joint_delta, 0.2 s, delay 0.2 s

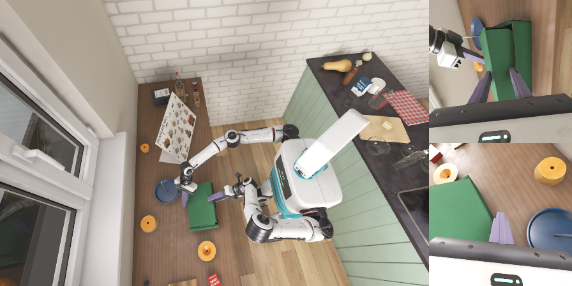R joints 84 7 -95 38 -64 59 -31, 661 16 70, 15 52 -84, 82 -54 -19, 0. L joints 116 1 -125 118 -127 76 42, 492 17 123, 76 5 -65, -65 -4 -76, 47. Torso joints 387. Base. Camera 513 319 1306, -5 -50 -87, -100 9 0

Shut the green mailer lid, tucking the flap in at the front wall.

R501500500500500501500500 L510553538441665408337499 T499 B500500500
